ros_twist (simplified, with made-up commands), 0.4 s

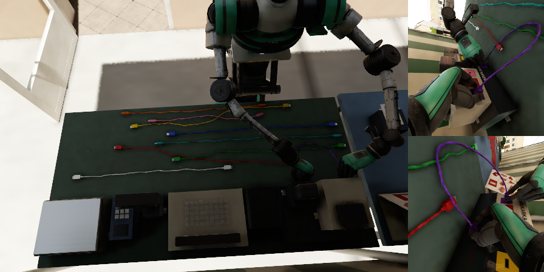R 644 96 45, 62 1 -78, -1 100 0, 5, tips 16 33 124, 16 60 126, 7 45 63, -10 43 56, -22 42 51. L 650 245 130, 57 -6 -82, 6 100 -3, 3, tips 17 -36 124, 16 -63 125, 7 -45 63, -10 -43 56, -22 -42 51. Base. Camera 825 -321 1099, -37 1 -93, 7 100 -2

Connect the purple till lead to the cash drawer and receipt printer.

right_twist: {linear: {x: 0.000, y: 0.000, z: 0.000}, angular: {x: 0.00, y: 0.00, z: 0.00}}
right_gripper: {position: 0.000}
right_thumb: {thumb_x: 0.000, thumb_y: 0.000, thumb_z: 0.000}
right_index: {index_x: 0.000, index_y: 0.000, index_z: 0.000}
right_middle: {middle_x: 0.000, middle_y: 0.000, middle_z: 0.000}
right_ring: {ring_x: 0.000, ring_y: 0.000, ring_z: 0.000}
right_little: {little_x: 0.000, little_y: 0.000, little_z: 0.000}
left_twist: {linear: {x: 0.000, y: 0.001, z: -0.007}, angular: {x: 0.02, y: -0.23, z: 0.01}}
left_gripper: {position: 0.000}
left_thumb: {thumb_x: 0.000, thumb_y: 0.000, thumb_z: 0.000}
left_index: {index_x: 0.000, index_y: 0.000, index_z: 0.000}
left_middle: {middle_x: 0.000, middle_y: 0.000, middle_z: 0.000}
left_ring: {ring_x: 0.000, ring_y: 0.000, ring_z: 0.000}
left_little: {little_x: 0.000, little_y: 0.000, little_z: 0.000}
cmd_vel: {linear: {x: 0.000, y: 0.000}, angular: {z: 0.000}}
